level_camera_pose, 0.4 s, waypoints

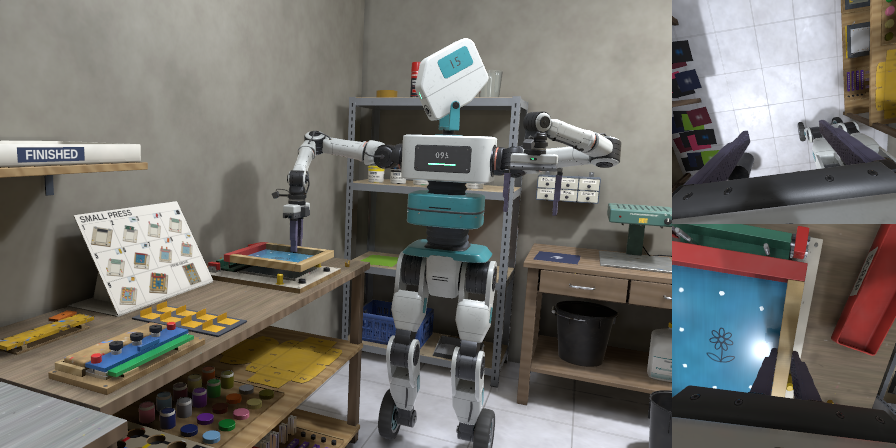R -137 411 2028, 0 100 0, 41 0 91, 25. L 589 196 1651, 0 100 0, -91 0 41, 128. Base. Camera 1275, 0 15 99, 100 -3 0
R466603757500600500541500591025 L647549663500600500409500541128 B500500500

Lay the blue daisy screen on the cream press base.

R466605757500600498541502591001
